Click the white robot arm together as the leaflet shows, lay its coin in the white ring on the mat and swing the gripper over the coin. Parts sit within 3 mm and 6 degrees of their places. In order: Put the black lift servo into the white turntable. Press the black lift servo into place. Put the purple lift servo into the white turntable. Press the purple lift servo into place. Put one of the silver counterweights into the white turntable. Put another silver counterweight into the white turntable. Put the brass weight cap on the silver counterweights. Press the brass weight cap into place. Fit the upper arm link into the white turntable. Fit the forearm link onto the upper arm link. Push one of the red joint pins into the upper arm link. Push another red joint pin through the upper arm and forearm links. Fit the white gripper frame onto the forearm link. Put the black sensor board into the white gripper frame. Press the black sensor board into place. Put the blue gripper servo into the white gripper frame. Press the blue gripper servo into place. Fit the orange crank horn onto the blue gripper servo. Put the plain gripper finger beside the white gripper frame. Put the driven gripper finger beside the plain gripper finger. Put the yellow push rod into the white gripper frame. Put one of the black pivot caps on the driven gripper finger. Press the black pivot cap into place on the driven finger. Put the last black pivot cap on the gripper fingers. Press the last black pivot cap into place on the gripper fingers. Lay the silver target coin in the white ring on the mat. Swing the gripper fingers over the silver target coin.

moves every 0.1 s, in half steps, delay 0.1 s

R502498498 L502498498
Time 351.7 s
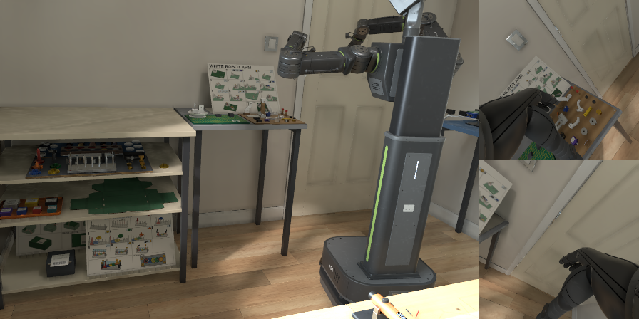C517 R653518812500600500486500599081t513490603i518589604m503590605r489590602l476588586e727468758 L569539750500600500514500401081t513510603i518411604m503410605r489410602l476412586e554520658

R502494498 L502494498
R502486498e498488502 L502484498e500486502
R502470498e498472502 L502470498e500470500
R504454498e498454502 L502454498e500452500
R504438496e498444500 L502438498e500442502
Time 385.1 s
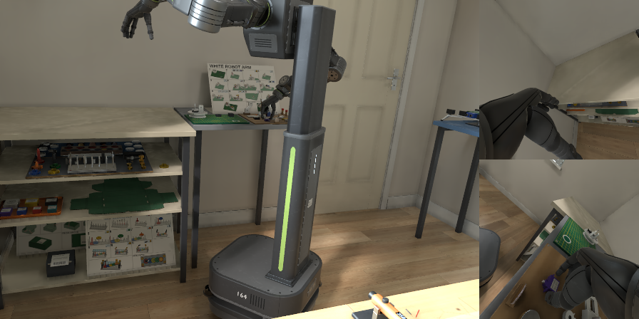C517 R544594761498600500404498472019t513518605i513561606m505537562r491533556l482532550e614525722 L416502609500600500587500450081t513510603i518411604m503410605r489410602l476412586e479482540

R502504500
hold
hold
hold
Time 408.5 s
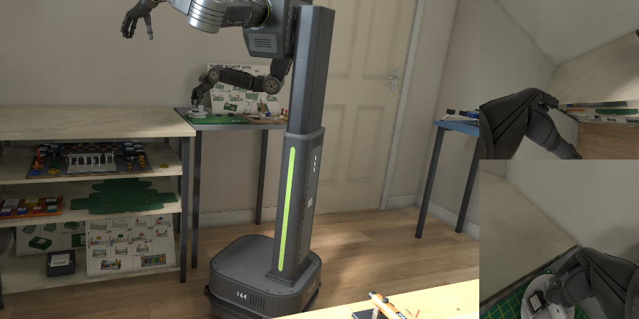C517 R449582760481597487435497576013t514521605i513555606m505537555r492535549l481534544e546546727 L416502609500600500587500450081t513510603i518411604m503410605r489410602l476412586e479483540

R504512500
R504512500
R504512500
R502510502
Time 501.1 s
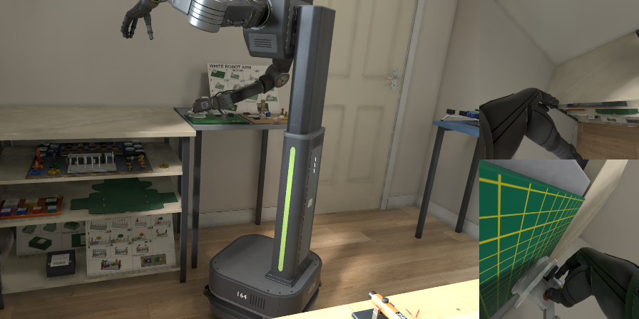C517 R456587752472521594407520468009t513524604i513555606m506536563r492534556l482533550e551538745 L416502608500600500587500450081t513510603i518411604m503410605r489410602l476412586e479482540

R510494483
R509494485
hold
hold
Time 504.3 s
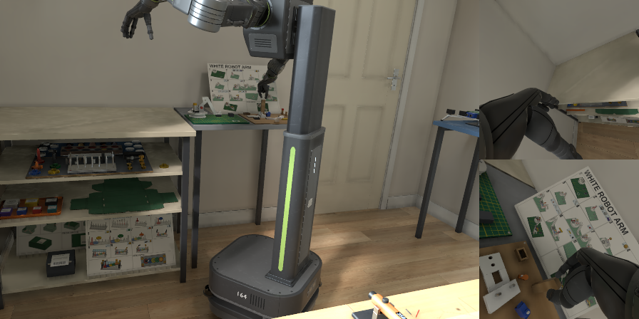C517 R541572801511599511438499578012t513522604i513557606m506536563r492534556l482532550e592467772 L416502609500600500587500450081t513510603i518411604m503410605r489410602l476412586e479482540

R612512567487564533500
R614516567489562533500
R609524563491558531500
R599532556493552527500
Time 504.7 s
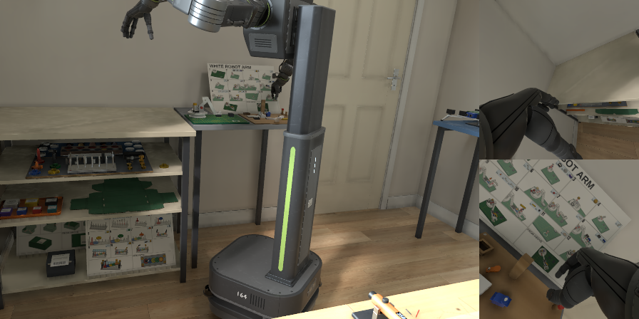C517 R558575811495600502468497595012t513522604i513557606m506536563r492534556l482532550e594464771 L416502609500600500587500450081t513510603i518411604m503410605r489410602l476412586e479482540

R576542543496542522500
R553550529496530516500
R531548517497518510500
R513540507498510504500
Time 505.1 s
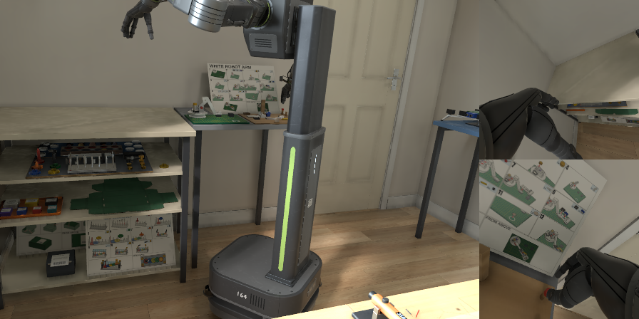C517 R569581818483599501489498599012t513522604i513557606m506536563r492534556l482532550e597470770 L416502609500600500587500450081t513510603i518411604m503410605r489410602l476412586e479482540

hold
R502512498
hold
hold
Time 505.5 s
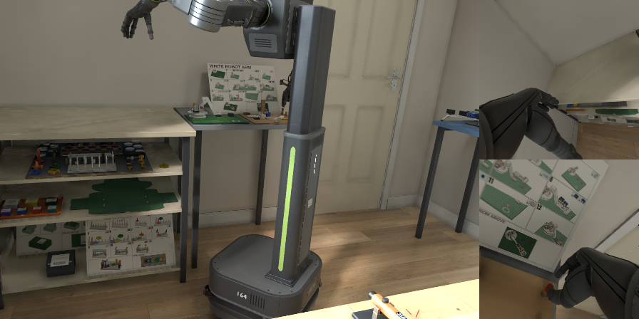C517 R570585819483598500492498600012t513522604i513557606m506536563r492534556l482532550e596475770 L416502609500600500587500450081t513510603i518411604m503410605r489410602l476412586e479482540

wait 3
R502508498
R502518498
R502526496
R500526496
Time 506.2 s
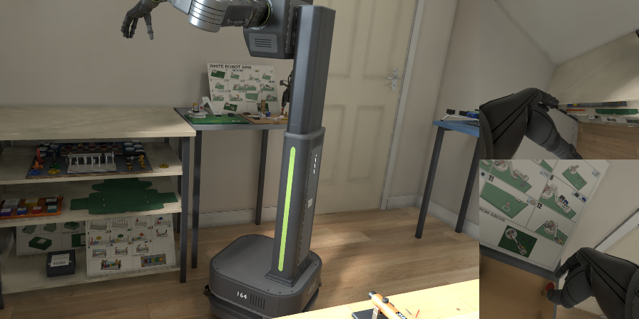C517 R570586818483599500492498600012t513522604i513557606m506536563r492534556l482532550e596476770 L416502609500600500587500450081t513510603i518411604m503410605r489410602l476412586e479482540

hold
hold
hold
R500500498
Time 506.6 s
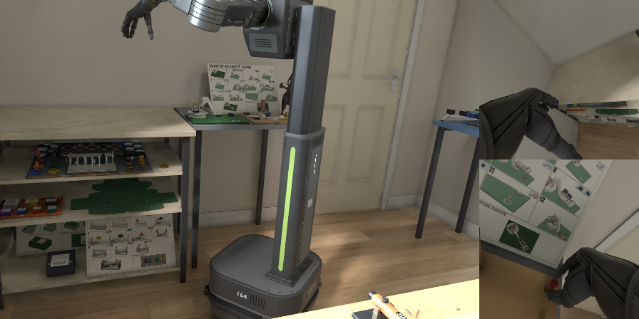C517 R570590818483599500492498600012t513522604i513557606m506536563r492534556l482532550e596479770 L416502609500600500587500450081t513510603i518411604m503410605r489410602l476412586e479482540

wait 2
Rt500503500i500496500
Rt500505500i500494500
Ri500494500
Rt500504500i501494500
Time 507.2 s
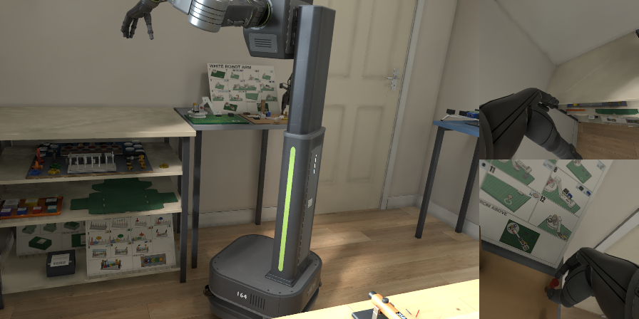C517 R570590818483599500492498600009t513524604i513554606m506536563r492534556l482532550e596479770 L416502609500600500587500450081t513510603i518411604m503410605r489410602l476412586e479482540

Rt500504500i501494500
Rt500504500i501498500
Rt500503499i501495498m500500499
Rt500508497i501490496m500500498r500500498l500500498
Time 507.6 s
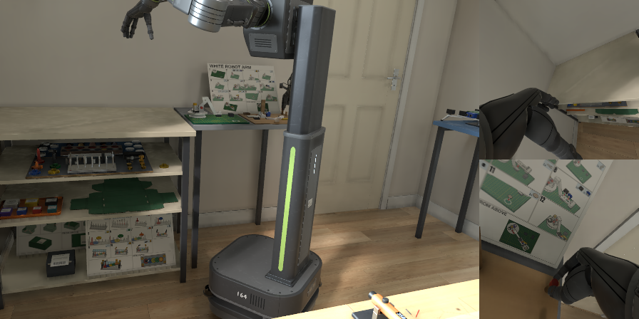C517 R570590818483599500492498600004t513527605i513550606m506536563r492534556l482532550e596479770 L416502609500600500587500450081t513510603i518411604m503410605r489410602l476412586e479482540

Rt501510496i502488495m500500497l501500498
Rt501510497r500500497
Rt501510497i502489496m500500497l501501498
Rm500500497r500500498
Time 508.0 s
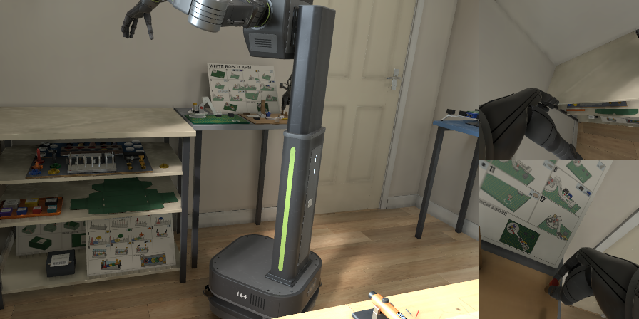C517 R570590818483599500492498600003t513527604i514549605m506536560r492534554l482532549e596479770 L416502609500600500587500450081t513510603i518411604m503410605r489410602l476412586e479482540

Rr500500498l500500498
Rm500500497r500500498l500500498
hold
R500496498m500500497r500500498l500500498
R500484500500500498500
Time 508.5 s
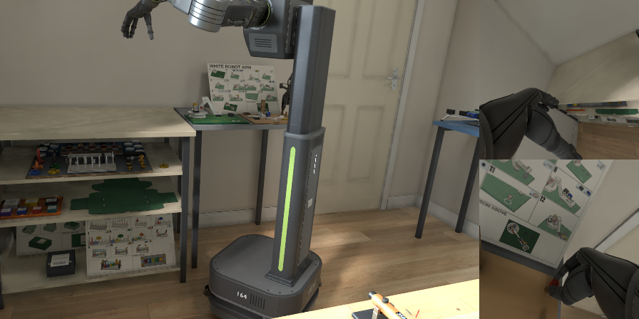C517 R570590818483599500492498600003t513527604i514549605m506536556r492534551l482533546e596479770 L416502609500600500587500450081t513510603i518411604m503410605r489410602l476412586e479482540

R500466502502498496500
R498442502502496496500t502510497m500501499r500501498l500501499
R490424495503492492500
R460420474502480484500
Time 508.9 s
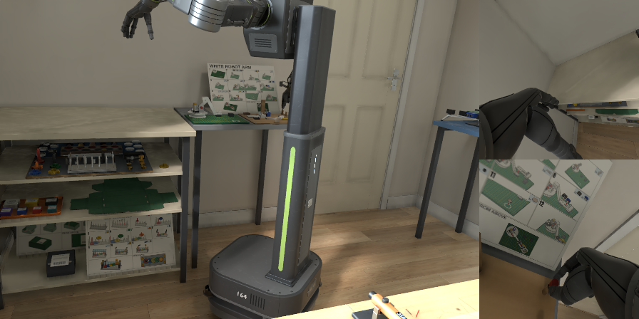C517 R570586818484599501491498600003t513527604i514549605m506537554r492534549l482533544e596476770 L416502609500600500587500450081t513510603i518411604m503410605r489410602l476412586e479482540

R426426453504468474500
R396444434507456465500
R381464422510450457500t501511497i501490497m500500499r500501499l500501499
R379480418512446455500
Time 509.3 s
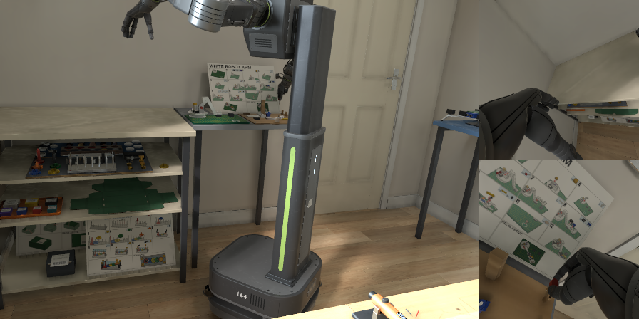C517 R562575813495600502478497597003t514527604i514549605m506537553r492534548l482534544e595465770 L416502609500600500587500450081t513510603i518411604m503410605r489410602l476412586e479482540

R381492416517444453500
R387498419520442456500
R391500421524442458500
R395500424528442460500
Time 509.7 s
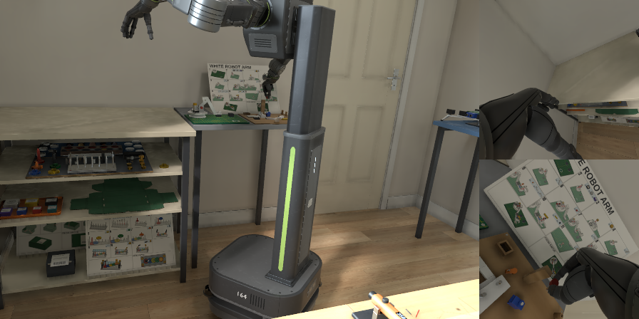C517 R543572801518598513450498587003t514528604i513549606m506537553r492535547l482535543e593470772 L416502609500600500587500450081t513510603i518411604m503410605r489410602l476412586e479482540

R399502424530444463500
R401504426533444465500
R403504426535444469500
R403504426539442472500
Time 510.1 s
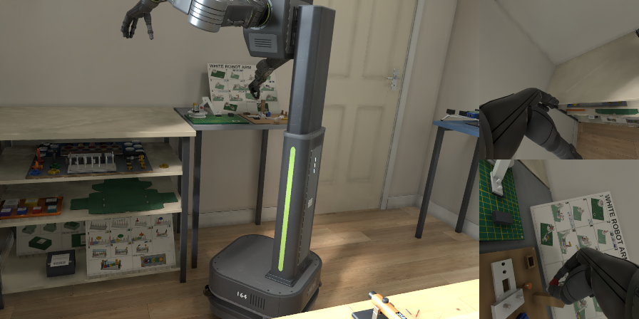C517 R527572791530589535426499567003t514528604i513549606m506537553r492535547l482535543e593490770 L416502609500600500587500450081t513510603i518411604m503410605r489410602l476412586e479482540

R403504426540442476500
R403504426544442478500
R405504425546444482500
R403504424548444486500e459600448
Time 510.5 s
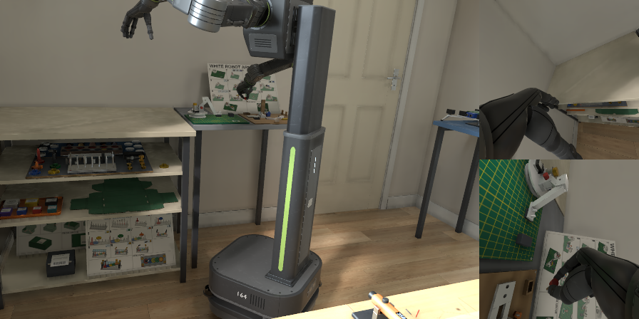C517 R512573780528574561409500541003t514528604i513549606m506537553r492535547l482535543e587509765 L416502609500600500587500450081t513510603i518411604m503410605r489410602l476412586e479482540

R403506424547442488500e468600435
R401506422547442492500e475598423
R401508422549442497500e468582433
R399510422548444501500t500509497i502488496r499501500
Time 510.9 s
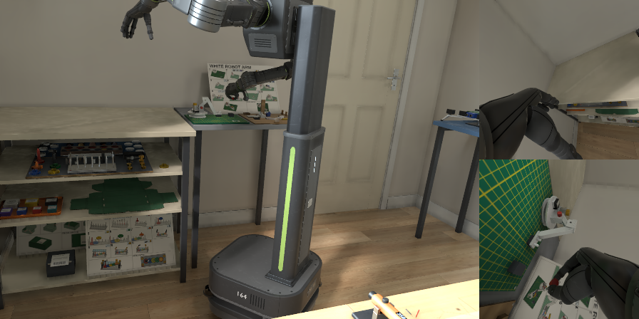C517 R495573770510554583401501512003t514528604i513549606m506537553r492535547l482535543e581525756 L416502609500600500587500450081t513510603i518411604m503410605r489410602l476412586e479482540

R397512422546446502500
R403514426540450506500
R410516433533456507500
R427520445527464507500
